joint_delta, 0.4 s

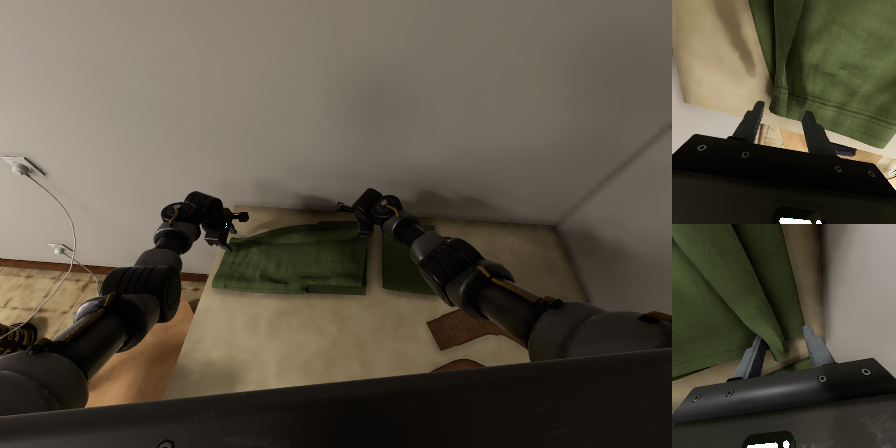R joints 39 1 -32 39 -16 -57 -37, 657 -151 835, 31 -5 -95, 94 -16 32, 52. L joints 39 9 -5 37 -28 -66 -74, 637 301 841, 12 -2 -99, -98 16 -12, 54. Torso joints 944. Base. Head -5 55. Camera 122 -6 1629, 57 -5 -82, -9 -100 0

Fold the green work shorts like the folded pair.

R504494464468544555496482 L446499474585544606518490 B500500500
